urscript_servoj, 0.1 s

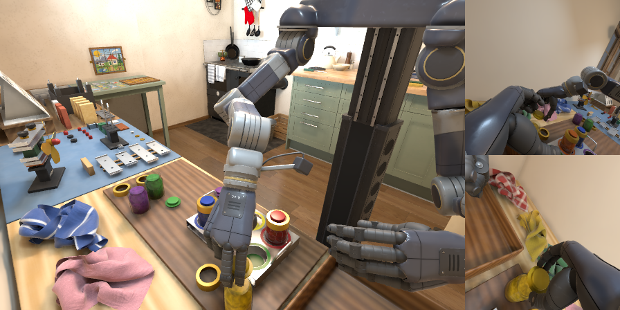R joints -7 61 -61 59 38 -60 20, 577 146 148, 1 1 -100, 78 62 2, 44, tips 15 16 125, 24 74 125, 7 75 125, -10 43 55, -22 42 51. L joints 89 22 -56 91 101 -84 -15, 434 254 237, 7 -92 -38, -95 6 -32, 76, tips 15 -1 125, 21 -92 126, 4 -92 125, -12 -93 122, -28 -94 108. Torso joints 640. Base. Camera 757 375 524, -52 -72 -47, -81 59 0
servoj([-0.1257, 1.0699, -1.0653, 1.0264, 0.6634, -1.0522, 0.3562]) # right
rq_move(138) # right
set_thumb([0.015, 0.016, 0.125]) # right
set_index([0.024, 0.074, 0.125]) # right
set_middle([0.007, 0.075, 0.125]) # right
set_ring([-0.010, 0.043, 0.055]) # right
set_little([-0.022, 0.042, 0.051]) # right
servoj([1.5598, 0.3917, -0.9782, 1.5937, 1.7620, -1.4603, -0.2549]) # left
rq_move(53) # left
set_thumb([0.015, -0.001, 0.125]) # left
set_index([0.021, -0.092, 0.126]) # left
set_middle([0.004, -0.092, 0.125]) # left
set_ring([-0.012, -0.093, 0.122]) # left
set_little([-0.028, -0.094, 0.108]) # left
set_torso([0.640])
set_base([0.000, 0.000, 0.0000])

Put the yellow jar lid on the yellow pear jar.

servoj([-0.1247, 1.0621, -1.0666, 1.0224, 0.6596, -1.0427, 0.3538]) # right
rq_move(178) # right
set_thumb([0.016, 0.025, 0.123]) # right
set_index([0.023, 0.068, 0.125]) # right
set_middle([0.007, 0.072, 0.124]) # right
set_ring([-0.010, 0.043, 0.056]) # right
set_little([-0.021, 0.042, 0.052]) # right
rq_move(52) # left
set_thumb([0.015, -0.001, 0.124]) # left
set_ring([-0.012, -0.092, 0.121]) # left
set_little([-0.029, -0.093, 0.108]) # left
